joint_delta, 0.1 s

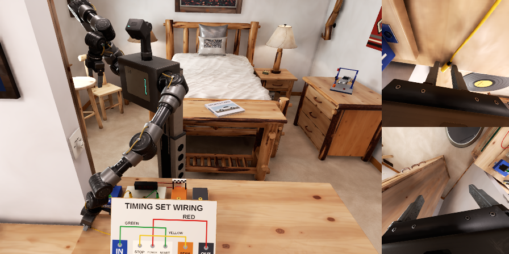R joints 153 5 -101 118 -73 55 -156, 332 -93 1380, 6 -28 -96, 13 95 -27, 110. L joints 62 21 -86 36 -48 7 45, 670 254 835, 23 -34 -91, 82 57 0, 30. Torso joints 882. Base. Camera 890 1073 1796, -65 -56 -51, -66 75 2

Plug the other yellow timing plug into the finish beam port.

L500500500499500500500470 B500500500
